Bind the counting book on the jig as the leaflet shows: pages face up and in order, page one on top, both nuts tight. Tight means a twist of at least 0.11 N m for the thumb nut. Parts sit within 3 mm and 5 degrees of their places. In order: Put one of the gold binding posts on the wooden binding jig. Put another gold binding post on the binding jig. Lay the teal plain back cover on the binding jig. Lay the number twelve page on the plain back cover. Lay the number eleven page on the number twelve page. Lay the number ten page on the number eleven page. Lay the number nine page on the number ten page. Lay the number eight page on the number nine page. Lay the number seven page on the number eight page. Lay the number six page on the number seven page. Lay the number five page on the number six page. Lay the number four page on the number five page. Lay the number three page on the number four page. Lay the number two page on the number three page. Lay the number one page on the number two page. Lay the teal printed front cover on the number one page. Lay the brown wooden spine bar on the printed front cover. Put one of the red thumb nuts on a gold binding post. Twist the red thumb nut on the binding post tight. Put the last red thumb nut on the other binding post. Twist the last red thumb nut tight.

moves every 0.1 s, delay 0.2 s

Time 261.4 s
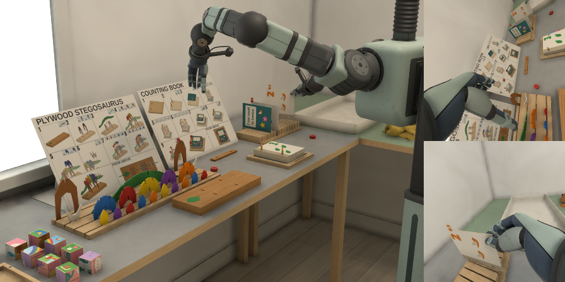C517 R590627844434550556565499576000t513535604i519545605m505545605r492534549e653572759 L491591694500600500521500402081t513510603i518411604m503411605r489410602e526537609

hold
hold
R502485499t501515494r500501499
R502469499
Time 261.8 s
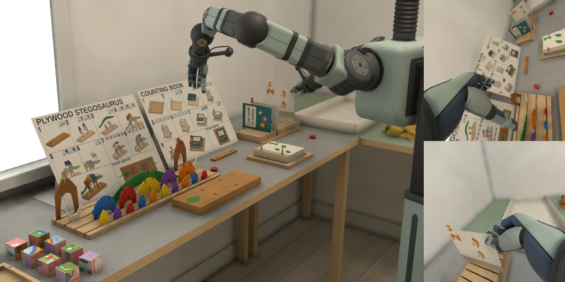C517 R590625844434550556564499576000t513535604i519545605m505545605r492535547e653571759 L491591695500600500521500402081t513510603i518411604m503411605r489410602e526537609

R501456500
R501451497500500501500
R500459485496500504500
R498472471492500509500
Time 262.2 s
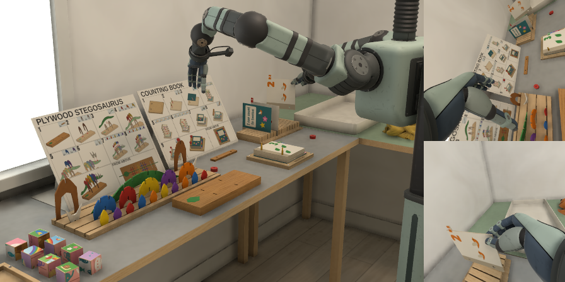C517 R590613844434550556564499576000t512535604i519545605m505545604r492536547e656564760 L491591695500600500521500402081t513510603i518411604m503411605r489410602e526537609

R497488461489500512500
R497502456487500513500e517502504
R498510456487500513500
R499514457486499513500
